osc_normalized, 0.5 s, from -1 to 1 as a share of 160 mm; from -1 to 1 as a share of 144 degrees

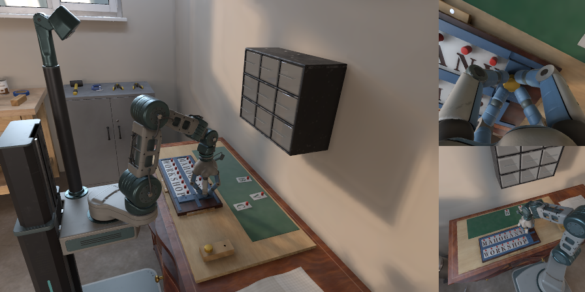R 454 -8 59, 0 0 -100, -36 -93 0, 21, tips 0 -20 157, 19 0 157, 0 20 157, -20 0 157. Base. Camera 91 -989 775, 36 83 -43, 93 -37 4

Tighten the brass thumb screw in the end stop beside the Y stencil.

[0.000, -0.001, 0.006, 0.001, 0.000, -0.127, 0.58, 0.000, -0.138, 0.043, 0.186, 0.000, 0.075, 0.000, 0.179, 0.073, -0.176, 0.000, 0.068, 0.000, 0.000, 0.000]
